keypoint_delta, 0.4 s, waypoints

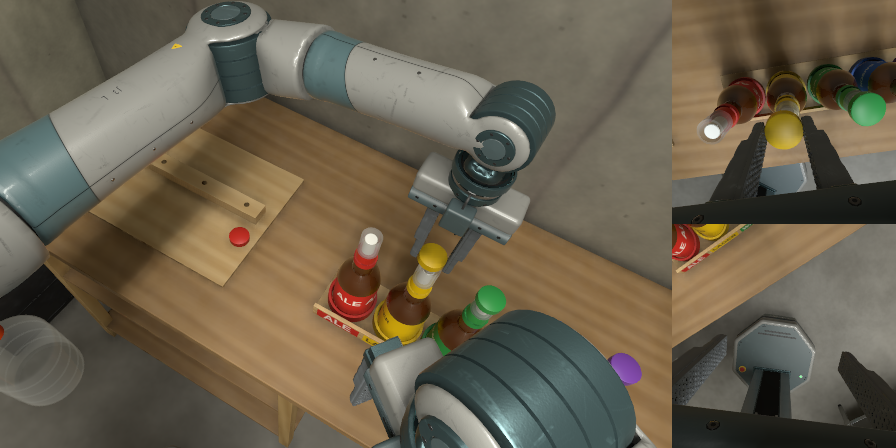R 100 463 40, 0 100 0, 37 0 -93, 128. L 201 564 327, 0 100 0, 87 0 -49, 41. Base. Camera 848, 9 83 55, 99 -10 0

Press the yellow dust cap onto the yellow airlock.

R499500500 L503504497467499518536500480 B500500500
